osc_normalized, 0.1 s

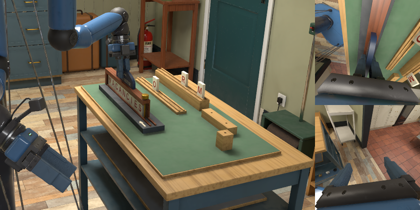R 402 -440 223, 80 12 -58, 34 -90 28, 94. L 197 454 134, 20 -21 -96, 74 67 0, 16. Base. Camera 793 -1176 720, -25 89 -38, 96 29 4

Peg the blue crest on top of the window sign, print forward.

[0.000, 0.000, 0.000, 0.000, 0.000, 0.000, -1.00, 0.000, 0.000, 0.000, 0.005, 0.000, 0.000, 0.24, 0.000, 0.000, 0.000]
